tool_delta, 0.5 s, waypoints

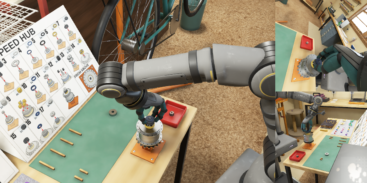R 37 595 537, -1 100 0, 89 1 45, 19, tips 13 23 104, 21 54 105, 5 55 105. Camera 722, 0 68 74, 100 -1 0

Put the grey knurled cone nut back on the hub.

R500499499499500480509t499495500i500505500m500506500
